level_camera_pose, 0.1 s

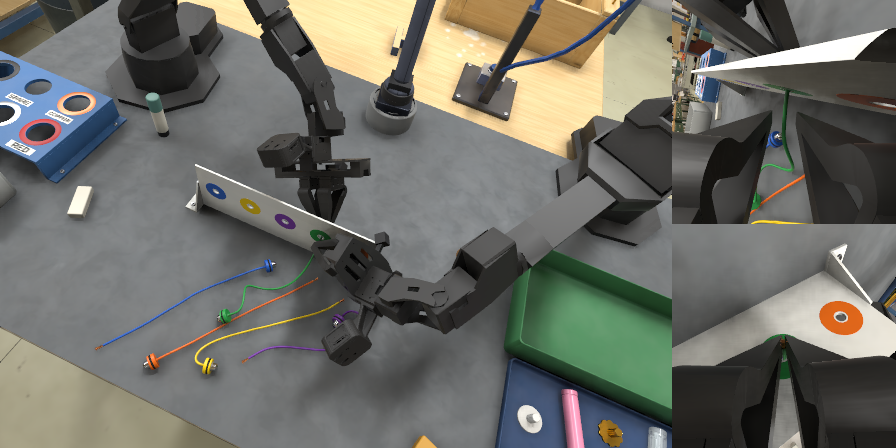R 54 505 316, 15 68 -72, 78 -53 -33, 2. L 48 507 273, -63 52 58, 60 80 -6, 17. Camera 565, 12 84 54, 99 -14 0
R514626329515568428578447467002 L512627318437552558560580494017

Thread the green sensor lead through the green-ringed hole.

R514626329515568428578447467000
